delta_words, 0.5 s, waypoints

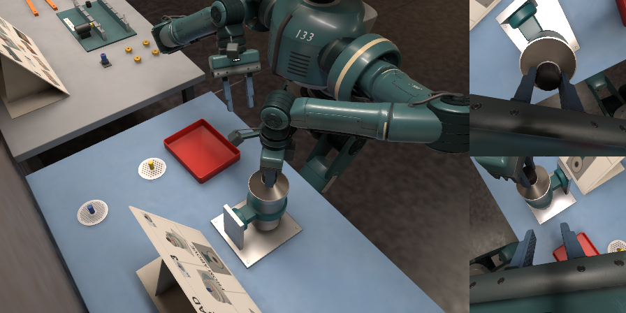R 13 624 698, 14 86 -49, -96 0 -28, 40. L 85 720 556, 0 100 0, 18 0 98, 35. Base. Camera 928, 0 76 65, 100 0 0

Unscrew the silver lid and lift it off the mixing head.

R right 0 tipaway 0 L left 3 near 1 ccw 65 close 35 B500500500
